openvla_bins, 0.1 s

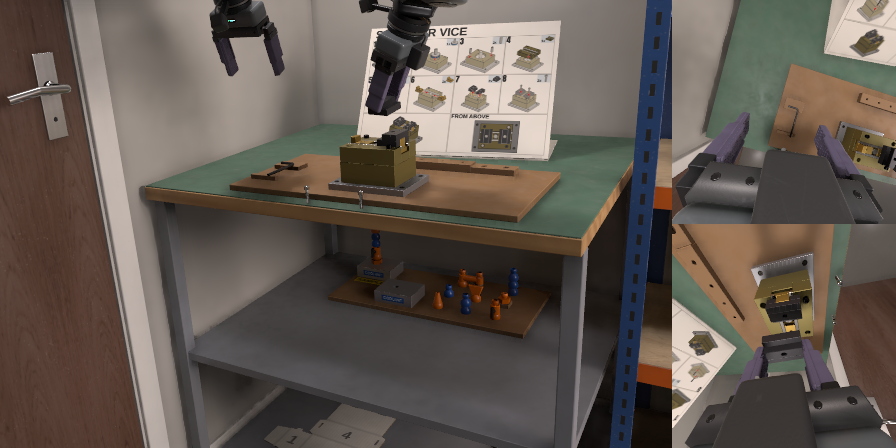R 82 -219 1162, -25 76 60, -54 41 -73, 50. L -157 -304 1297, 21 76 62, 91 8 -41, 94. Base. Camera 341, -6 -95 -32

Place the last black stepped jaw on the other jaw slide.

122 135 133 127 126 125 108 128 128 128 128 128 128 255 128 128 128
